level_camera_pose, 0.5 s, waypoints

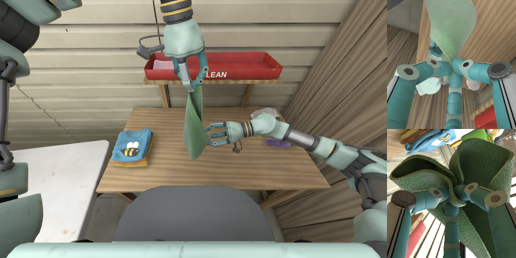R 46 423 332, -96 29 1, -24 -78 -57, 4, tips 0 -10 145, 9 5 144, -9 5 144. L -3 194 331, 18 98 -1, -75 14 65, 0, tips 0 8 142, 3 -6 141, -8 2 140. Base. Head 0 48. Camera 640, 0 75 67, 100 0 0
R512606333404529501476422443004t500500500i500500500m500500500 L499549333518598499425514565000t500500500i500500500m500500500 B500500500 E500500

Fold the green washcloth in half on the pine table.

R525599332416554501458435437035t500529479i466480467m534480467 L488554332526597499431519570028t500477484i474519473m530510475
